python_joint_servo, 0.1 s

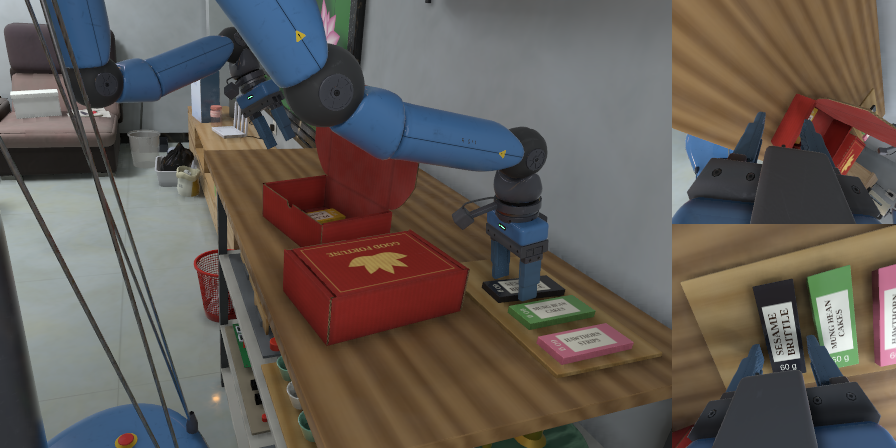R joints 15 30 51 -1 -69 1, 624 -362 31, 18 -6 -98, -28 -96 0, 63. L joints 15 0 108 28 -93 13, 488 216 139, 32 -40 -86, 30 -82 49, 52. Torso joints 751. Base. Camera -58 -802 431, 53 75 -39, 83 -55 7
right.servo_j([0.260, 0.523, 0.882, -0.009, -1.211, 0.021])
right.gripper.move(0.063)
left.servo_j([0.263, -0.008, 1.880, 0.493, -1.630, 0.223])
left.gripper.move(0.052)
torso.move(0.751)
base.move(0.000, 0.000, 0.000)

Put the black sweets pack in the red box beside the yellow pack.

right.servo_j([0.260, 0.527, 0.859, -0.009, -1.190, 0.021])
